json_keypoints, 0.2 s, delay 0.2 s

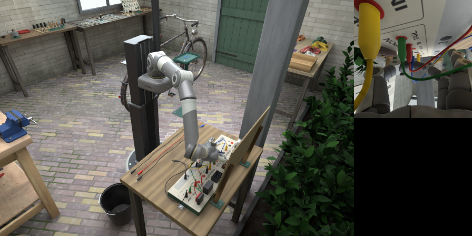R 666 -216 73, 25 79 -56, -92 36 11, 4, tips 0 -17 158, 30 95 176, 0 11 161, -30 95 176. Base. Camera 973 -1177 1039, -43 68 -59, 84 54 1
{"arm": {"points": [636.6, -311.4, 140.4, 677.5, -220.8, 72.1, 654.8, -211.8, 74.8], "thumb": [0.0, -16.6, 158.2], "index": [30.3, 94.6, 176.4], "middle": [0.0, 11.2, 160.7], "ring": [-30.3, 94.8, 176.3]}, "base": [0.0, 0.0, 0.000]}

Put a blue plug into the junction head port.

{"arm": {"points": [637.1, -311.7, 136.8, 675.4, -219.9, 69.1, 657.0, -212.6, 71.4], "thumb": [0.0, -10.8, 155.1], "index": [30.3, 93.7, 176.3], "middle": [0.0, 3.0, 156.3], "ring": [-30.3, 93.9, 176.3]}, "base": [0.2, 0.0, 0.000]}
